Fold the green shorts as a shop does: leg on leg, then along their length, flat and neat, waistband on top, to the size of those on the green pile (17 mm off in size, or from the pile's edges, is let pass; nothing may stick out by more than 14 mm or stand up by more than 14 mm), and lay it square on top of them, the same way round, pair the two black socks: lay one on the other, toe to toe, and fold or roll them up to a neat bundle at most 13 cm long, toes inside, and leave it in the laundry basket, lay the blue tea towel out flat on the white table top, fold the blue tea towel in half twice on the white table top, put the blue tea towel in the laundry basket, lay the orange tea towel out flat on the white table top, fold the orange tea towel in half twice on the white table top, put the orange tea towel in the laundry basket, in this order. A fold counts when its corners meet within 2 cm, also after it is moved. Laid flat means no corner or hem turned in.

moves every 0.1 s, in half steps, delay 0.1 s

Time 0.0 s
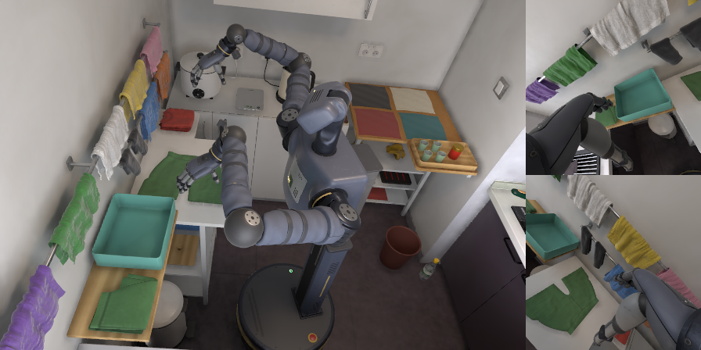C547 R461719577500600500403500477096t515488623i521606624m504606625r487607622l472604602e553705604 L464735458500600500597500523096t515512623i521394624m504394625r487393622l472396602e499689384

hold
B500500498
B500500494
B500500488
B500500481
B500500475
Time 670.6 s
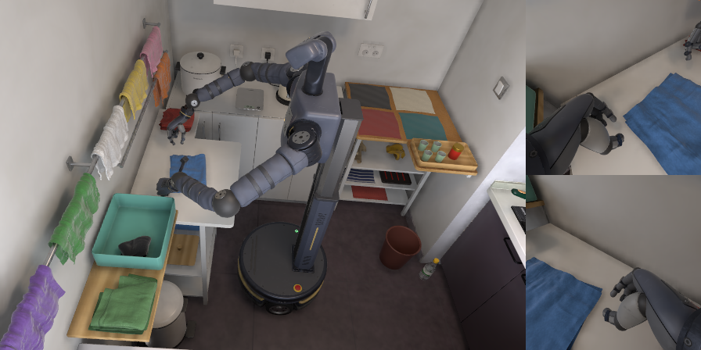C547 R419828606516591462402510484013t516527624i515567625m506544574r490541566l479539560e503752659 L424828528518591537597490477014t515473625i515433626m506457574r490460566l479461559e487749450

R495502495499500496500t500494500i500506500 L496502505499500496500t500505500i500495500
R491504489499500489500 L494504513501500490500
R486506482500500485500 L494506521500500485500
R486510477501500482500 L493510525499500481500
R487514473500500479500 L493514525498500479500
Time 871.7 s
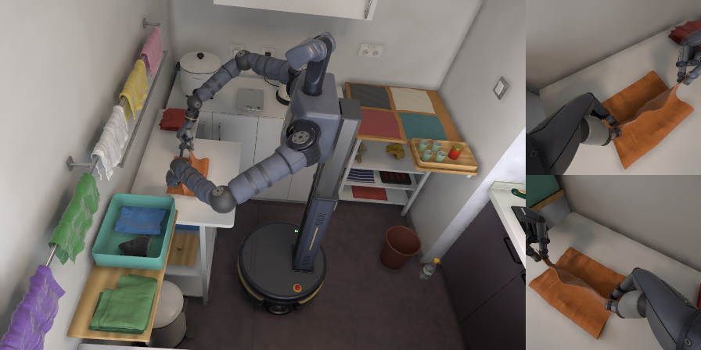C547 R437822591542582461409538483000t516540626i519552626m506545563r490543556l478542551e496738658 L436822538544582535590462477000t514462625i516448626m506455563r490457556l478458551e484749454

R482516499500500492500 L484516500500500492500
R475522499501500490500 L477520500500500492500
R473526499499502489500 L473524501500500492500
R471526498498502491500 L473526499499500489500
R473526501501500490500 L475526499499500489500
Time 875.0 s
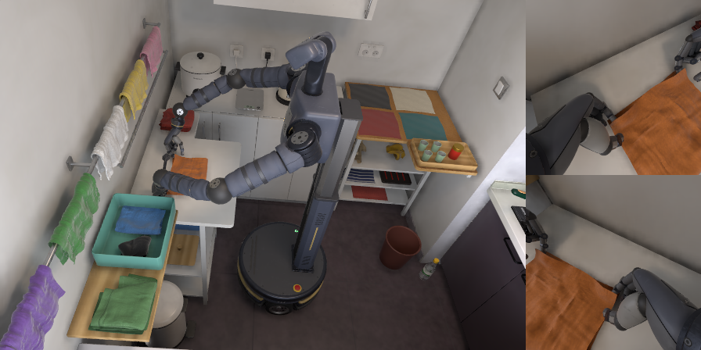C547 R420837594544581461410540483013t515527624i515566625m506544574r490541564l478540558e488751640 L420836534546581535589459477013t515473624i515434625m506456574r490460566l479460559e480757469

R491496526500500516500l500499501 L488496474502500517500
R495492526502500517500l500499501 L491492473502500517500
R501484527501502519500 L497484472501500519500
R504474524500502523500 L503476476500500523500
R511466520501500527500 L510466480501500525500
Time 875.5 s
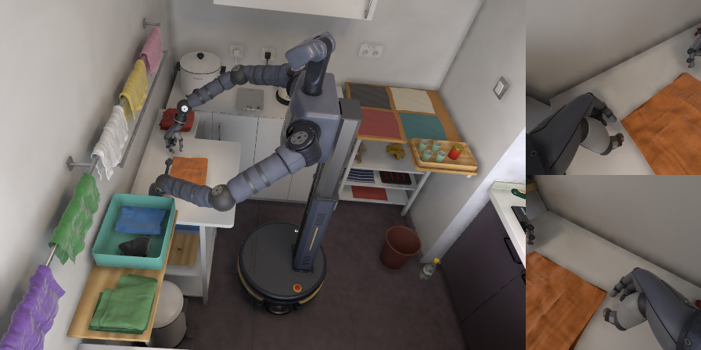C547 R418835600530587462405526484013t515527624i515566625m506544574r490540566l479539560e492750648 L417834528533587536594474477013t515473624i516434625m506456574r490460566l478461560e484756460

R517462515501500525500e527460553 L516462486501500525500e520472443
R514474508500500515500 L513474491502500517500
L505490497
R500500500 L500500500
R498502499500500500500
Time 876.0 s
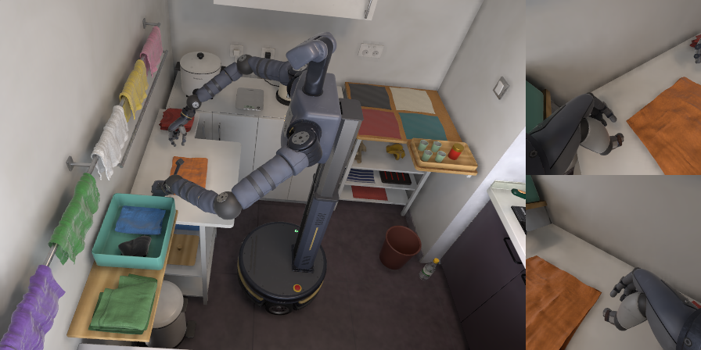C547 R420828604515591462402510484013t515527624i515566625m506544574r490540566l479539560e498743659 L419828524518591537597491477013t515473624i516434625m506456574r490460566l478461560e488751449

hold
hold
hold
hold
R499498496502494501500t500490500i500510500 L506498500497502503500t500509500i500491500
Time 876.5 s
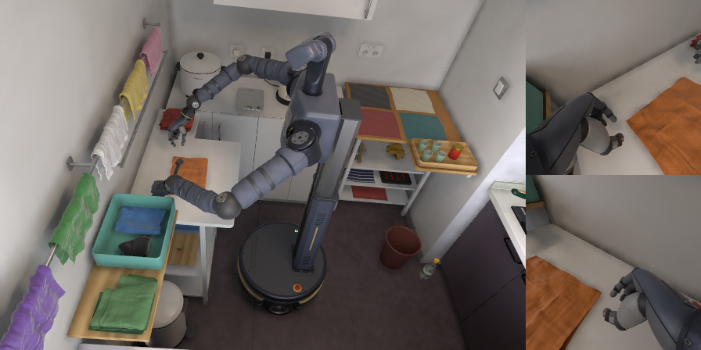C547 R420828604515591462402510484013t515527624i515566625m506544574r490540566l479539560e498743659 L419828524518591537597490477013t515473624i516434625m506456574r490460566l478461560e488751449

R500498494505490504500t500482500i500518500 L515494500496502505500t500510500i500490500
R503496488509486505500t500475500i500525500 L525492499493504509500
R504494485511482505500t500476501i500526500 L535490495490506512500
R505492483513480506500t500480500i500517500 L540490497490508514500
R505494481512478508500t500488499i500510499 L543492495490508514500
